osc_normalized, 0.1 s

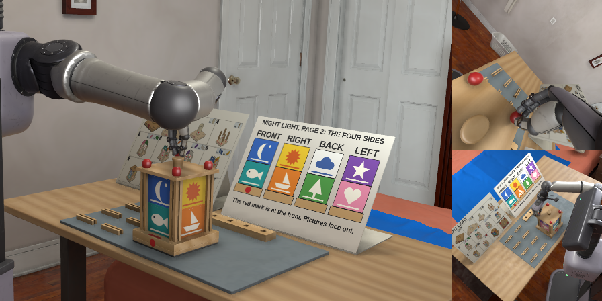R 341 -312 214, 1 0 -100, 51 86 1, 7, tips 12 28 105, 20 45 105, 5 48 106, -8 35 52. Base. Camera -1083 -877 526, 94 29 -20, 31 -95 4

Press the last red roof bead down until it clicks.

[-0.001, 0.000, 0.050, 0.000, 0.000, 0.000, 0.75, 0.000, -0.008, 0.000, 0.002, 0.013, 0.000, 0.001, 0.007, 0.000, 0.000, 0.000, 0.000, 0.000, 0.000, 0.000]
